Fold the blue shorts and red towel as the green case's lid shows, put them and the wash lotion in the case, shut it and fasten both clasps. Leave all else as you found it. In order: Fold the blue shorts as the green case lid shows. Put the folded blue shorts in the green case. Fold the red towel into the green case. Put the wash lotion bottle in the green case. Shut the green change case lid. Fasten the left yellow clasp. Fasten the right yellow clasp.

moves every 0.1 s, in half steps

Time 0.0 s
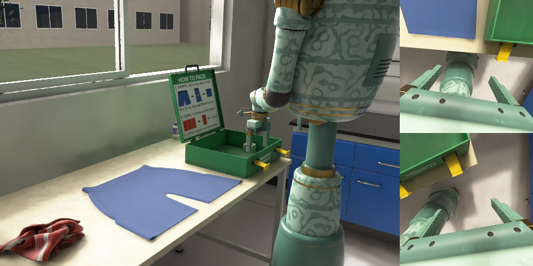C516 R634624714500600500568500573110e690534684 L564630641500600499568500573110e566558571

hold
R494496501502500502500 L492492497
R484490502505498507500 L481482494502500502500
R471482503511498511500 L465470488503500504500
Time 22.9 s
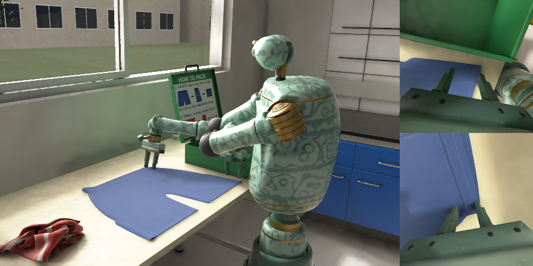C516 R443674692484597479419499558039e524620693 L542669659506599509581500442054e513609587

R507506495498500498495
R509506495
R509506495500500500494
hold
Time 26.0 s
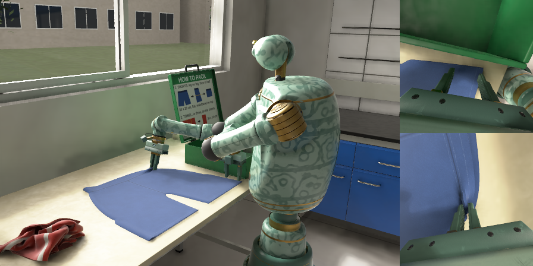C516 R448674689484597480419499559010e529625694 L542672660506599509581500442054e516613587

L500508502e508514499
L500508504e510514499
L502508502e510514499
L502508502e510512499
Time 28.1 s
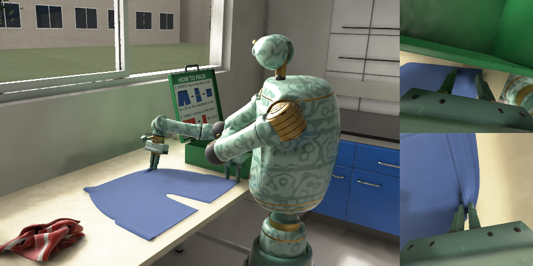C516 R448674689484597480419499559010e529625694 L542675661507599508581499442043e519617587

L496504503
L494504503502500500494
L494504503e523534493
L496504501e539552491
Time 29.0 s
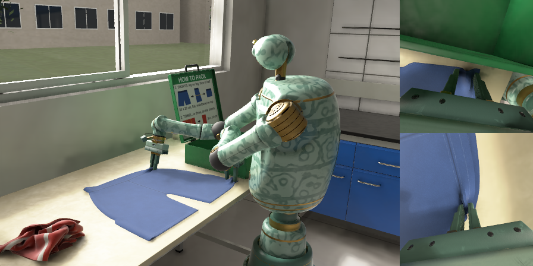C516 R448673689484597480419499559010e529625694 L540675662507599509581499442033e523622586

L500500500
hold
hold
Le490488503
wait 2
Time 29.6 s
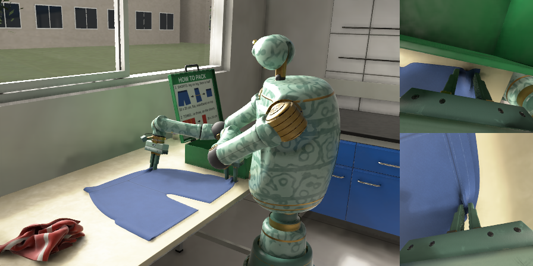C516 R448674689484597480419499559010e529625694 L540674662507599509581500442033e521620587

hold
R497500494 L498500498 B500499499
R490500483500498500500 L493500491500498500500 B499497495
R482500470500496500500 L484500482500496500500 B497495490
R475500459500494500500 L481500475500494500500 B496493486
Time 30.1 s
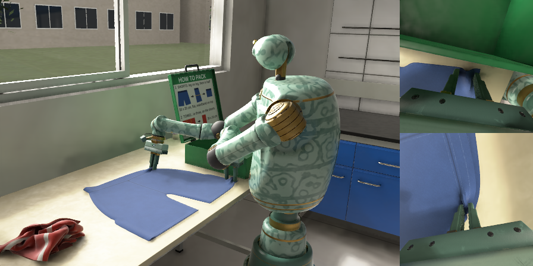C516 R447674689485597480419500559010e528624694 L540674662507599509581499442033e520621587

R472500452500494500500 L479502473500494500500 B496492484
R473500454500494500500 L479502475500494500500 B496492484
R480500465 L482500480500494500500 B496493487
R490500481500496502500 L489500489 B498496493
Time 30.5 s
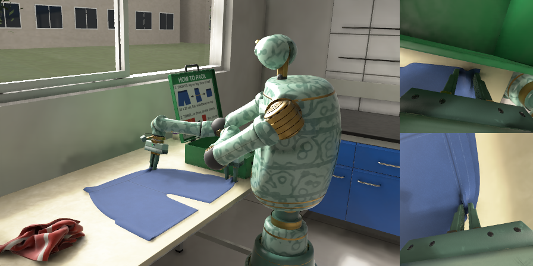C516 R447673689485597479419500559010e528620694 L540675662507599509581500442033e518621588

R497500494
hold
hold
hold
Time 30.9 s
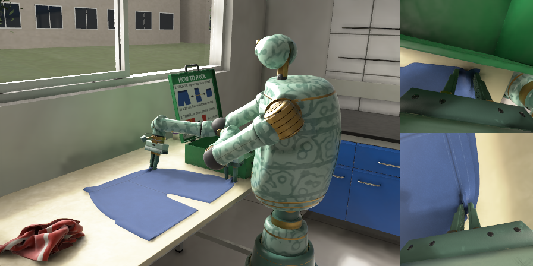C516 R447673689484597479419499558010e529620694 L540674662507599509581500442033e518621588

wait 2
L500502500
L500504500
L500504500500500500494
hold
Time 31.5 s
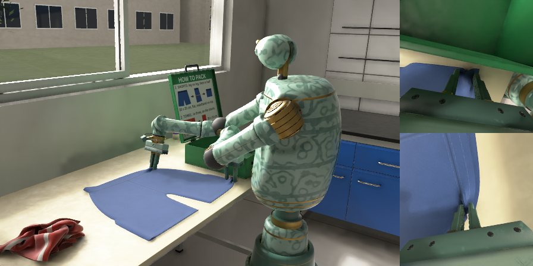C516 R448673689484597479419499558010e529620694 L540675662507599509581499442028e518621588

L498504502500500500495
hold
L496506501500500500495
L496504503
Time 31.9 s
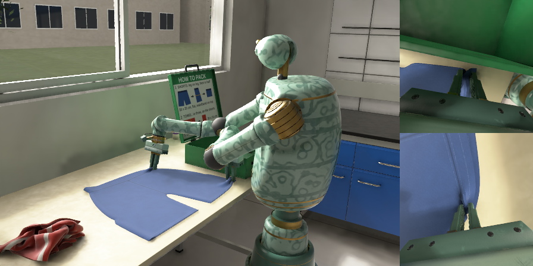C516 R448673689484597479419499558010e529620694 L540675663507599509581499442018e518621588

L496504501500500500494
L496504501
L496504501500500500496
L496506501
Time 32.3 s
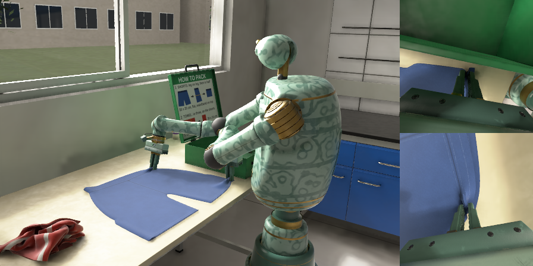C516 R448673689484597479419499558010e529620694 L539675663507599509581499442009e518621588

L498504502500500502497
L496504501
L496506503
hold
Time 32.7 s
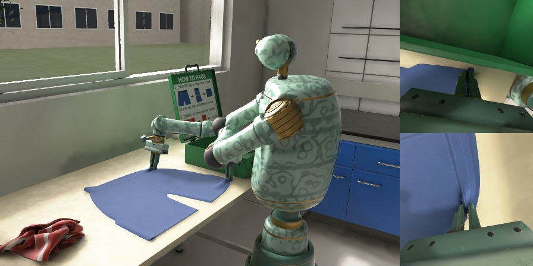C516 R448673689484597479419499558010e529620694 L538675664507599508581499442005e518621589

L498504502
hold
hold
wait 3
R500496500 L498496498
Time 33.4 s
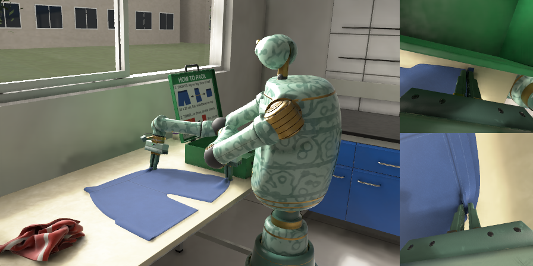C516 R448673689484597479419499558010e529620694 L538675664507599508581499442005e518621589

R500492500502500500500 L495484495502500500500
R500488498 L495468491
R500486498502500500500 L493456489
R500486498502500500500 L492454487
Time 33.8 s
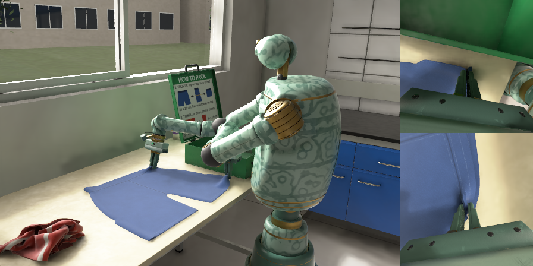C516 R447671689484597481419498558010e529620694 L536669662506599509581500442005e515618587

R500484498504502500500 L490454487502500498500
R500486498 L488458482
R498486498502500500500 L487460478
R499486496502500502500 L485462476500500498500
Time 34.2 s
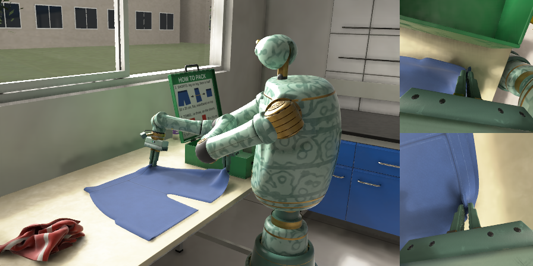C516 R447669689484597483419497559010e529620694 L534661659507599511581501442005e509613584

R499484496504500502500 L483464476
R499486496 L483464474502500498500
R497486494502500500500 L481466472502502498500
R497486494504502500500 L480468469
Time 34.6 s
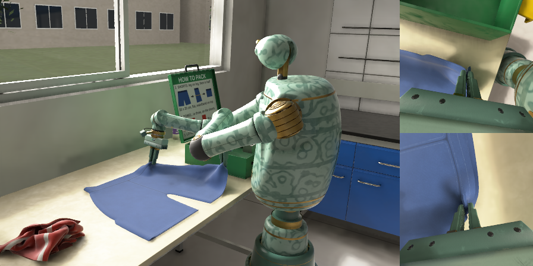C516 R447666688483597485419495559010e528620694 L530652653508599513581500442005e504609578

R499486496506502501500 L478468469502500498500e482488468
R499486496506500501500 L480470469e482490466
R499486496506500501500 L480472467500500498500e482488466
R497486496506500501500 L478474467500500498500
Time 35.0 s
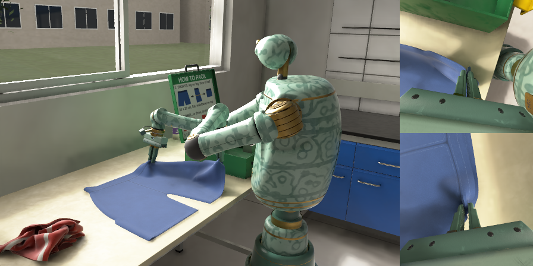C516 R446663687482598489420492559010e528619693 L525645646509599514581501442005e500606571

R497486496506500501500 L476478467502500498500
R497486494506500501500 L476482465502500496500
R499486496506500501500 L474484463502500496500
R499486496506502501500 L474486463502500498500
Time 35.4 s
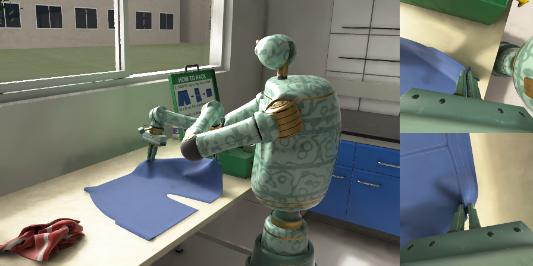C516 R445660686482598493420489559010e527619692 L520642640511598516581500442005e497605562

R497486496506502501500 L474488463502500498500
R497486494506500501500 L474488463502500498500
R497488494506500499500 L473490460502500498500
R497486494506500501500 L473490460502500496500e500506454
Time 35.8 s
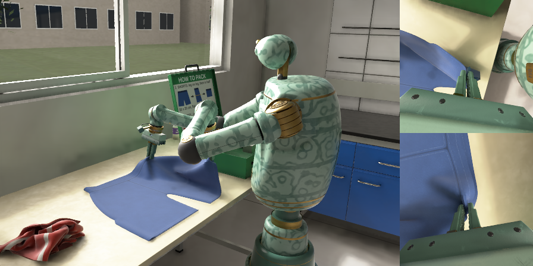C516 R444658685482598498420486559010e526618691 L514639631512598518581501442005e495604552

R497486494506500501500 L475490461502500496500
R497486494506500501500 L472490462502500498500
R497486494504502500500 L474490463502500498500
R499490496504502500500 L480492469502500498500
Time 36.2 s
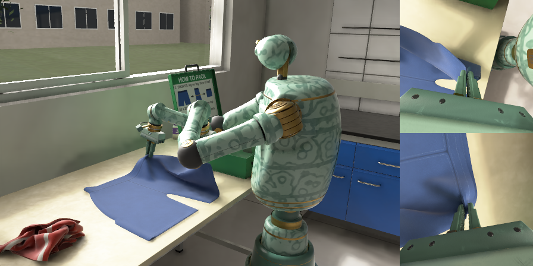C516 R443655684481598502421484559010e525617690 L508637623515597521581500442005e496604542

R498494498504500500500 L487494478
L493496489
R500498500
hold
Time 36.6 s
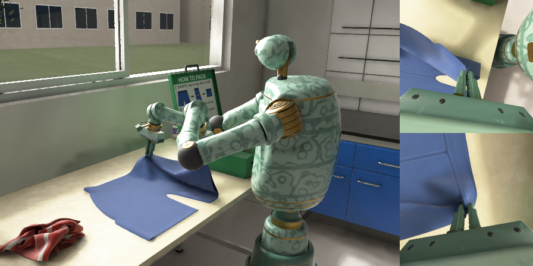C516 R443654683481598503421483559010e524616689 L506636620515597521581500442005e496604539

hold
hold
hold
R502498500 L500500500
hold
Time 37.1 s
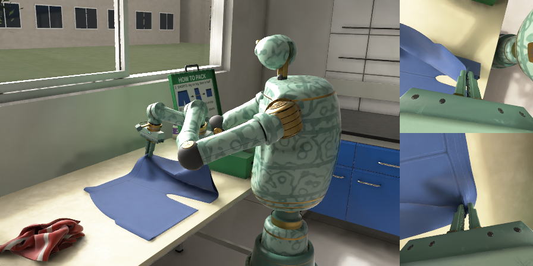C516 R443654683481598503421483559010e524616689 L506636620515597521581500442005e496604539

hold
hold
hold
B501502500
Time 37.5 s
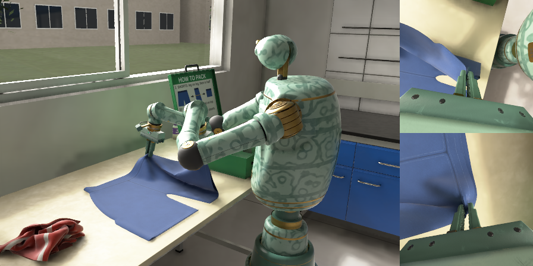C516 R443654683481598503421483559010e524616689 L506636620515597521581500442005e496604539

B504508500
R500498500 B507515500
B511522500
B515529500
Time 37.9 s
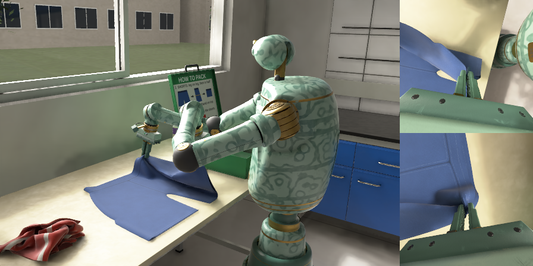C516 R439654677481598503421483559010e520616684 L501636613515597521581500442005e492604534

B518536499
B520541499
B521545500
B523547500
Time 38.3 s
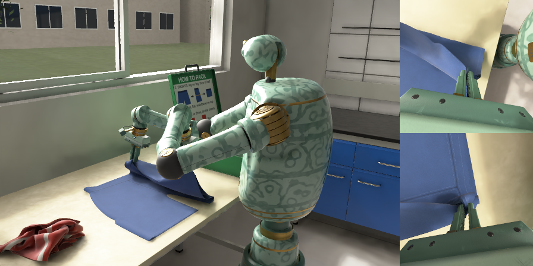C516 R427654661481598503421483559010e510616669 L489636597515597521581500442005e481604518

B524548499
B524549500
B523548500
B522545500
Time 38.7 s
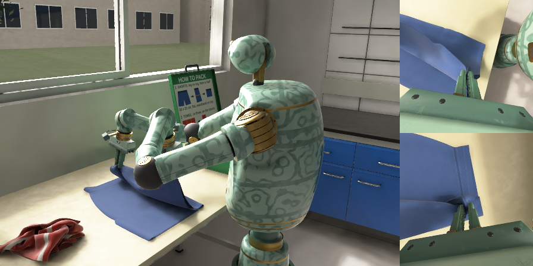C516 R415654644481598503421483559010e496616650 L477636580515597521581500442005e468604500

B520540500
B518535499
B515530499
B511524500
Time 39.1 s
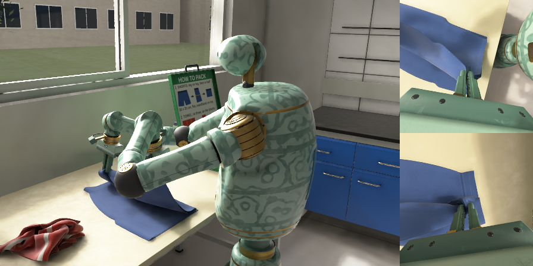C516 R405654631481598503421483559010e486616636 L467636567515597521581500441005e457604486

R502498500 B507516500
L504498502500500500500 B504508500
hold
hold
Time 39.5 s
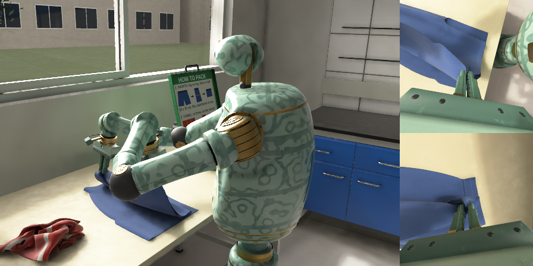C516 R402654627481598503421483559010e483616632 L465636563515597521581500441005e455604482

hold
hold
hold
hold
hold
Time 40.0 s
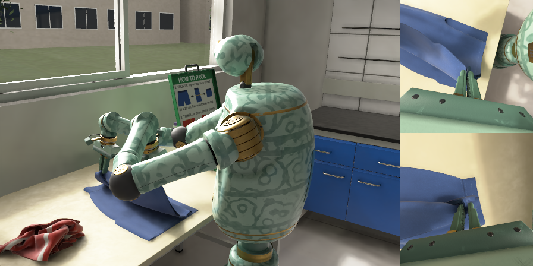C516 R402654627481598503421483559010e484616632 L465636563515597521581500441005e455604482

hold
hold
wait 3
L500500498504500497500
L500502498509500493500
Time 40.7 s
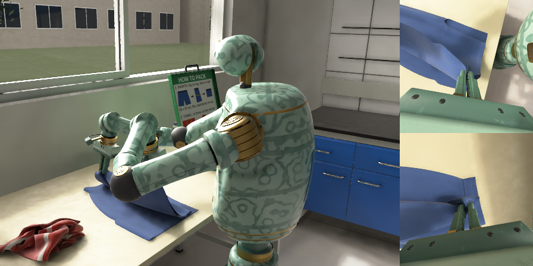C516 R403654627481598503421483559010e484616632 L465636563517596523581500442005e455604482

L500504498515500490500
L498506498520500486500
L499506496520500486500
L499506496520500486500
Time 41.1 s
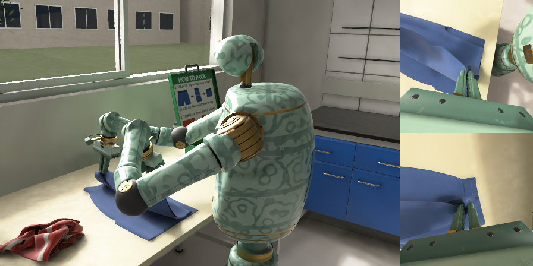C516 R403654627481598503421483559010e484616632 L464638562526590536581500441005e459611476

L500504498522500485500
L500504498522500485500
L499504496522500485500
L499504496520500484500
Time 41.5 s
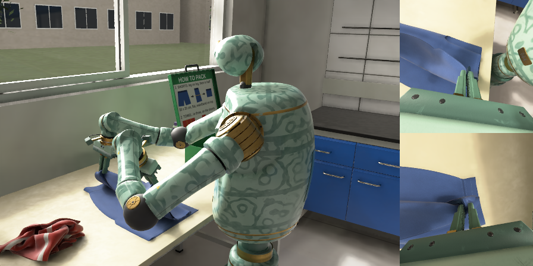C516 R403654627481598503421483559010e484616632 L464639562536579549581500441005e465619471

L499504496520500484500
L498504498522500487500
L499504496522498487500e531532490
L499504496520500484500
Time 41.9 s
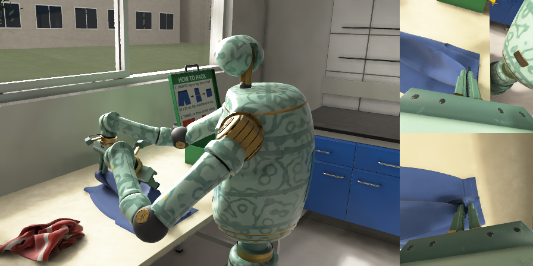C516 R403654627481598503421483559010e484616632 L463640561543567561581500442005e472625467

L499504496520500484500
L499502496522500485500
L499502494522500485500
L499504496520500484500
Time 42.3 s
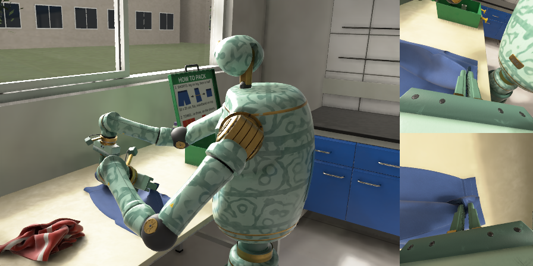C516 R403654627481598503421483559010e484616632 L463641560550551570581500442005e477630466

L497504496520500484500
L497502496520500486500
L499500496516500488500
L500500496513500492500
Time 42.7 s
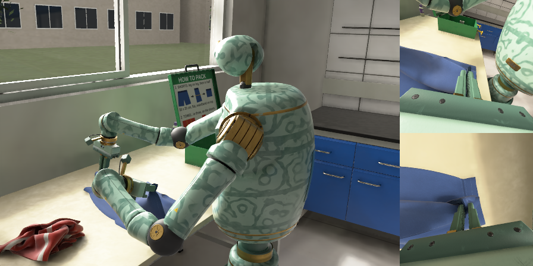C516 R403654627481598503421483559010e484616632 L462641559554536576581500442005e481633466

L500500498
hold
hold
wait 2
R502498502 L502500502 B500501500
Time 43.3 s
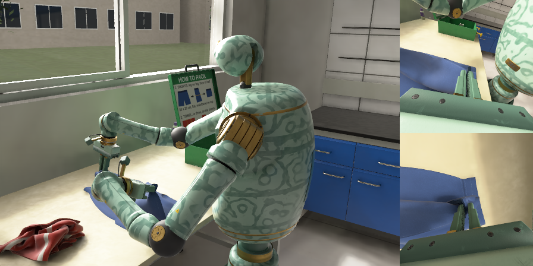C516 R403654627481598503421483559010e484616632 L462641559555534576581500442005e482634466

R504498502 L504500502 B501502500
R504498502 L506498503 B501502500
R503500504 L505498505 B502503500
R507500509 L507500507 B502504500
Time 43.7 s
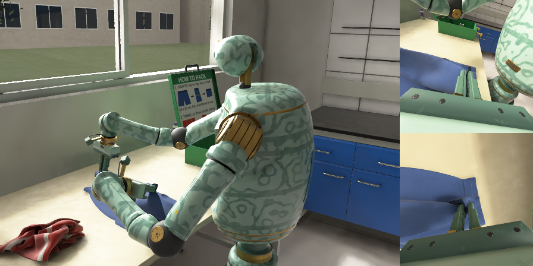C516 R402654627481598503421483559010e483617632 L462641559555534576581500442005e481634465

R507498509 L505500507 B502504500
R509498509 L507500509 B502505500
R509498511 L509498511 B503506500
R509500511 L511498511 B503507500
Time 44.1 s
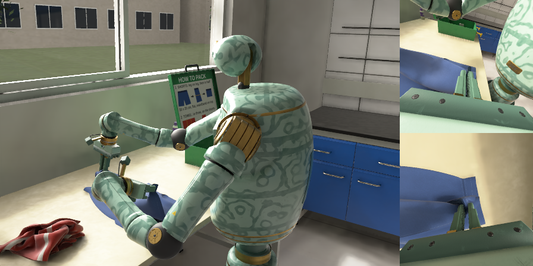C516 R403654627481598503421483559010e483618632 L462641559555534576581500442005e480635465

R509500511 L509498511 B504507500
R510498513 L510500513 B504508500
R512498516 L512500516 B504509500
R514500516 L514498516 B504509500
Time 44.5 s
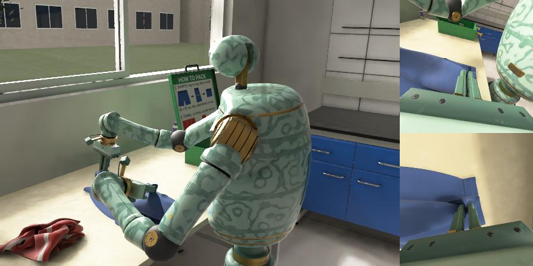C516 R403654627481598503421483559010e483620631 L462642559555534576581500442005e478636463

R514498516 L514498516 B505509500
R514498520 L514498518 B505510500
R514500520 L514500520 B505511500
R516498518 L516500520 B506512500
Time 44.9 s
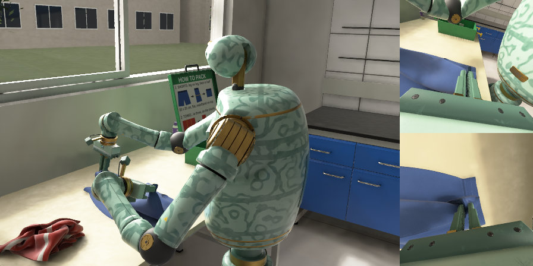C516 R403654627481598503421483559010e483621630 L462642559555534576581500442005e476637462

R518498520 L518498520 B506512499
R517500522 L518498520 B506513499
R517500524 L519498523e510512519 B506513500
R517498522 L517500522 B507513500
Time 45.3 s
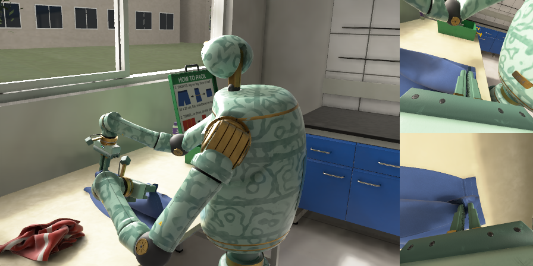C516 R403654627481598503421483559010e483623628 L462641559555534576581500441005e474639460

R519498523 L517500524 B507514500
R519500525 L519498525 B507514500
R519498526 L521498523 B507514500
R519498526 L521498525 B507515500
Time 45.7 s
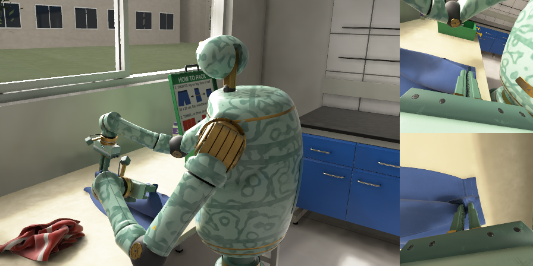C516 R403654627481598503421483559010e482624626 L462642559555534576581500442005e471640459

R521498527 L519500526 B507516500
R521498525 L521500527 B507516500
R521498527 L521498527 B508515500
R521500529 L521498527 B508515500
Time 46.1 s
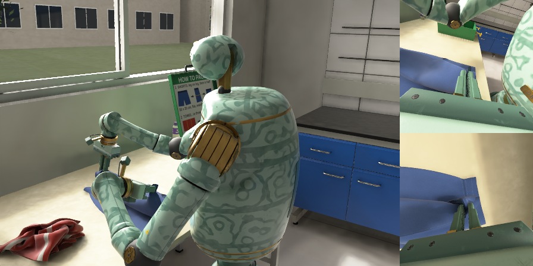C516 R403654627481598503421483559010e482625624 L462641558555534576581500441005e468642457

R521500529 L521498529 B508516500
R521498527 L523500527 B507516499
R521498525 L523500525 B507516499
R523498529 L523500527 B508516500
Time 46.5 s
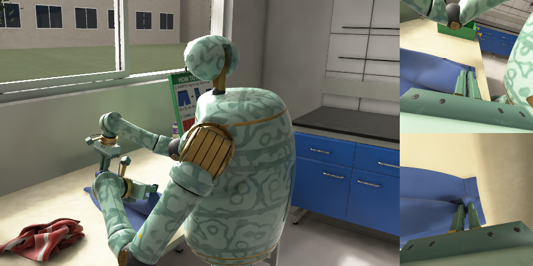C516 R403654627481598503422483559010e482626622 L462642558555534576581500441005e464643455

R521498529 L521498529 B508516500
R521500529 L519498526 B508516500
R523498527 L521498527 B508516500
R523498527 L523500527 B508516500
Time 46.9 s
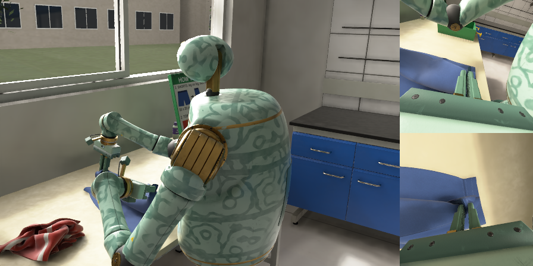C516 R403654627481598503421483559010e481626619 L462642558555534576581500441005e461644454

R521500527 L521498527 B507516500
R519500526e515502508 L521498525e513506526 B507515500
R521498525 L521498525 B507515500
R521498527 L521500527 B507515500
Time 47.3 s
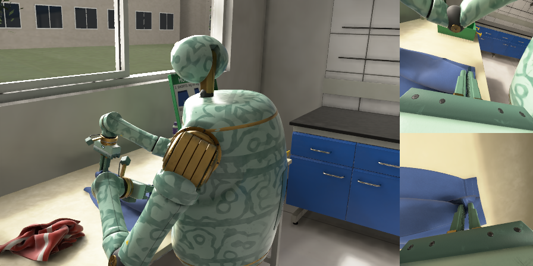C516 R403654626481598503421483560010e481626616 L462641558555534576581500441005e459645453

R519498526 L519500525 B507515500
R519498525 L517498524 B507514500
R519500523 L519498525 B507514499
R517498524 L519500523 B507514499
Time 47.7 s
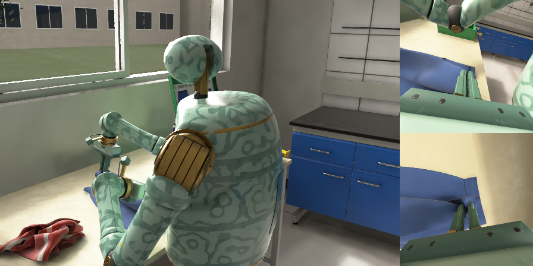C516 R403654626481598503422483560010e481626613 L462642558555534576581500441005e457645452

R517498522 L518498520 B507513500
R518498520 L516498520 B506513500
R516500520 L517498522 B506512500
R516498520 L518498520 B506512500
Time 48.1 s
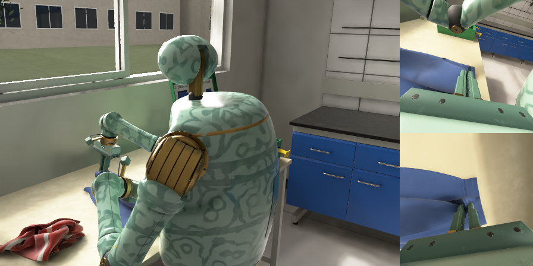C516 R403654626481598503422483560010e480625611 L462641558555534576581500441005e454645451

R516498520 L514500518 B505511500
R514500518 L514500518 B505511500
R514498518 L516500518 B505510500
R512498518e508502501 L512498516 B505509500
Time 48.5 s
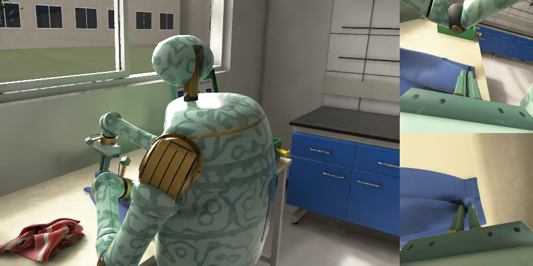C516 R403654626481598503422483560010e480625608 L462642558555534576581500441005e453645451

R512498516 L510498513 B504509500
R512500514 L510498513 B504509500
R511498511 L513498512e512502514 B504508500
R509498511 L511500511 B503506500
